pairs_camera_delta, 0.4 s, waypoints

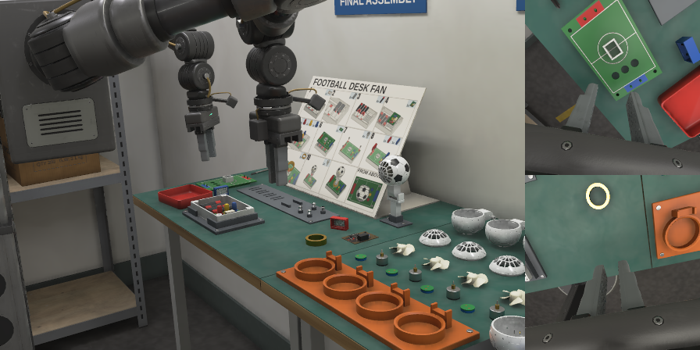R 29 5 1226, 6 96 26, 49 19 -85, 16. L -144 -54 1761, 13 96 23, -32 26 -91, 36. Base. Camera 469, -6 -97 -25

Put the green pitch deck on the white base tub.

R: position x=+0 y=+0 z=+0 rotation rx=+0.1 ry=+0.0 rz=+0.0 | L: position x=+36 y=+14 z=-2 rotation rx=+4.5 ry=+33.6 rz=+11.8 | base forward=+0 left=+0 turn_left=+0.0
